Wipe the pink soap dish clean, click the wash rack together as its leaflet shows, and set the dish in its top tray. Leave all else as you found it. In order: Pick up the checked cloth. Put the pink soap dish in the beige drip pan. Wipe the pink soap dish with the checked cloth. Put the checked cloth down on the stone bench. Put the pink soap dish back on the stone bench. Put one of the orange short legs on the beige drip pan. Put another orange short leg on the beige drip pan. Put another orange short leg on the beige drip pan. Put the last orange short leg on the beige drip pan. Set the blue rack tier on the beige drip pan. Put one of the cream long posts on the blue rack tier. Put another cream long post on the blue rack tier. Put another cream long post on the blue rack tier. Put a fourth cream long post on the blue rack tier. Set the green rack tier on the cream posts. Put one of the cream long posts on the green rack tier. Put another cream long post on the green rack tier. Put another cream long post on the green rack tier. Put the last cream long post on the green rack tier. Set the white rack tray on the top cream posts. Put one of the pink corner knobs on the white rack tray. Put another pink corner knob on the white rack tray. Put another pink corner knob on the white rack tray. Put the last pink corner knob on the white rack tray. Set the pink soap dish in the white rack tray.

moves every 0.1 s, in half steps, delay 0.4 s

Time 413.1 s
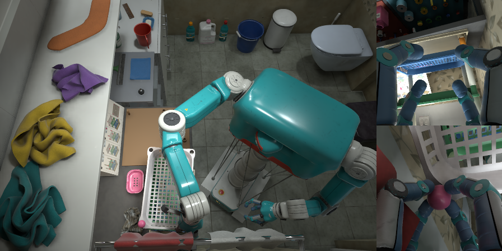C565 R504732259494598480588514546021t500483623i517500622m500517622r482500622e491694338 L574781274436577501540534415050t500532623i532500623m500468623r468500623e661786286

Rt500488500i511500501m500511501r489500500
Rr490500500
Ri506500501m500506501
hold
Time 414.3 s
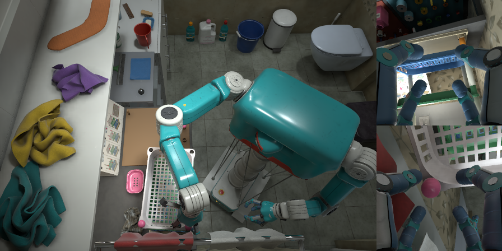C565 R504725263495598480587515547053t500466623i533500623m500533623r467500623e488690341 L574781274436577501540534415050t500532623i532500623m500468623r468500623e661786286

R478490608500478500500
R474492607500476500500
R472494607502472500500
R471496603502470500500
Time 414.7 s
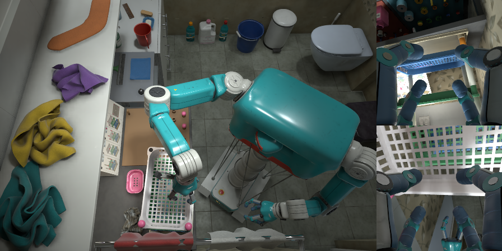C565 R500722286496598479581515556054t500466623i533500623m500533623r467500623e477690361 L574781274436577501540534415050t500532623i532500623m500468623r468500623e661786286

R469498603502468500500
R469498605502466500500
R468498607502466500500
R469498605502466500500
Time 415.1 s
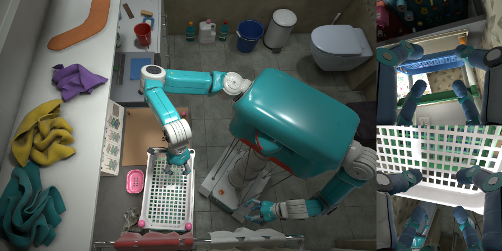C565 R495721309500598479570515570054t500466623i533500623m500533623r467500623e471691384 L574781274436577501540534415050t500532623i532500623m500468623r468500623e661786286

R469502601502466498500
R472510597502464498500
R475522589500464500500
R479538578500464500500
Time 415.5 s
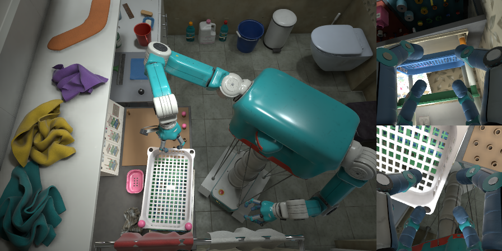C565 R487720335505598480548515587054t500466623i533500623m500533623r467500623e474689411 L574781274436577501540534415050t500532623i532500623m500468623r468500623e661786286

R485558564502462500500e548478543
R489574551502462500500e530490529
R492586539500462500500e516496514
R495594534500462500500
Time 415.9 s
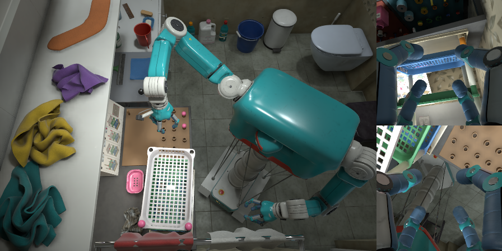C565 R481724356511598482524515596054t500466623i533500623m500533623r467500623e488680434 L574781275436577501540534415050t500532623i532500623m500468623r468500623e661786286

R497598532500464502500
R497598532500464502500
R501598533500464500500
R505598533500466500500
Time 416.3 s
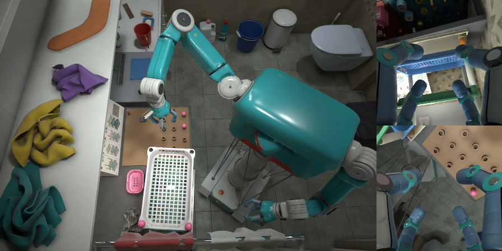C565 R479742366516598486496515599054t500466623i533500623m500533623r467500623e496677441 L574781274436577501540534415050t500532623i532500623m500468623r468500623e661786286

R511598536500468500500
R518596541500472500500
R528590544500476502500
R536586548500480502500
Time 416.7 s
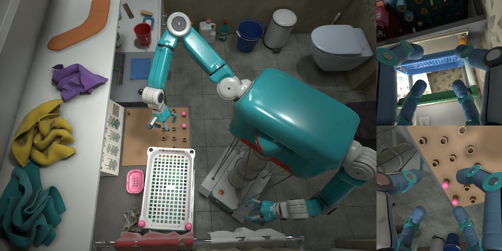C565 R480764374519598491470515594054t500466623i533500623m500533623r467500623e494679439 L574781274436577501540534415050t500532623i532500623m500468623r468500623e661786286

R541584548500484500500
R545582549500486500500
R546580547500488502500
R548576543500490502500
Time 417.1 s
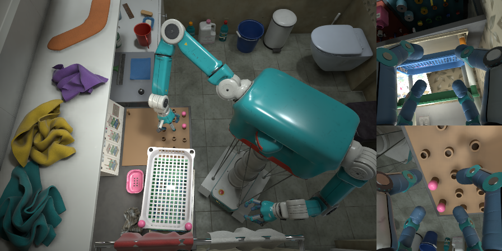C565 R485785383520598494451515586054t500466623i533500623m500533623r467500623e490683437 L574781274436577501540534415050t500532623i532500623m500468623r468500623e661786286

R545564535500494500500
R537546526
R522524513
R509506505
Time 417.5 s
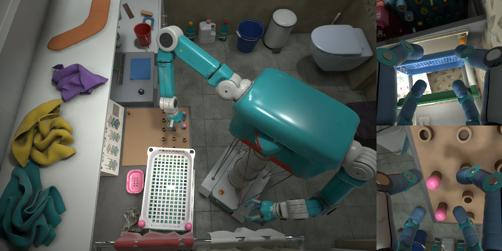C565 R495803394520598497442515580054t500466623i533500623m500533623r467500623e486689436 L574781274436577501540534415050t500532623i532500623m500468623r468500623e661786286

hold
R500498500
hold
hold
